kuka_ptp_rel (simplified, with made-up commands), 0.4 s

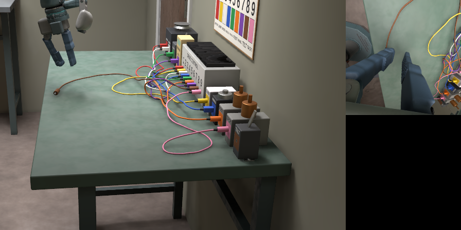R joints -13 20 122 -19 28 148, 513 67 97, 21 -11 -97, 85 -47 24, 22. Torso joints 137. Base. Camera 134 -1436 520, 41 83 -36, 90 -43 4

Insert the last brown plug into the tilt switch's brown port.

PTP_REL {A1 -0.27, A2 -1.65, A3 2.75, A4 -0.81, A5 -1.00, A6 1.15}
